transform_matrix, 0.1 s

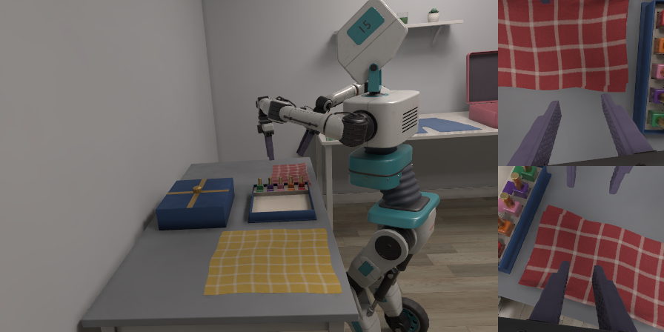R 467 -75 141, 33 33 -88, 71 -71 0, 32. L 571 29 139, -5 -4 -100, -71 71 0, 56. Base. Camera -514 1450 648, 63 -72 -29, -77 -63 -8
right matrix: 0.625 0.706 0.334 0.467 0.622 -0.709 0.333 -0.075 0.472 0.000 -0.882 0.141; gripper: 0.032
left matrix: -0.706 -0.706 -0.048 0.571 -0.705 0.708 -0.044 0.029 0.065 0.003 -0.998 0.139; gripper: 0.056
base: 0.000 0.000 0.000

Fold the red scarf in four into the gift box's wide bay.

right matrix: 0.626 0.705 0.332 0.467 0.623 -0.709 0.330 -0.074 0.469 0.000 -0.883 0.140
left matrix: -0.706 -0.707 -0.048 0.572 -0.705 0.708 -0.047 0.030 0.067 0.001 -0.998 0.138
base: -0.008 0.000 -0.033
